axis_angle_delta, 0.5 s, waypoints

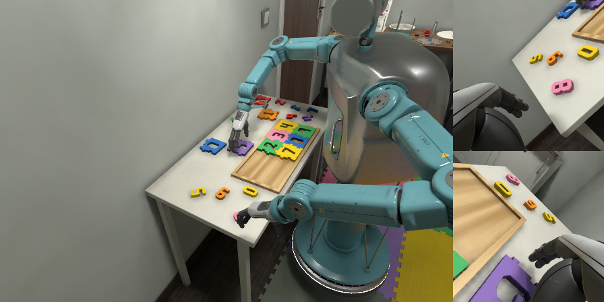R 488 -143 39, 1 1 -100, 47 88 1, 96, tips 15 -13 123, 21 106 124, 4 107 125. L 409 381 104, 0 1 -100, -88 48 0, 96, tips 15 12 123, 21 -106 124, 4 -106 125. Base. Camera 430 874 766, 10 -79 -61, -100 -7 -7

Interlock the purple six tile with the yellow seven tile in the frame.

right position: 0.0 0.0 -2.0; thumb: 0.0 0.0 0.0; index: 0.0 0.0 0.1; middle: 0.0 0.0 0.0
left position: 0.0 0.0 0.0; rotation: -0.36 0.31 0.88 0.5
base: 0.0 0.0 0.0
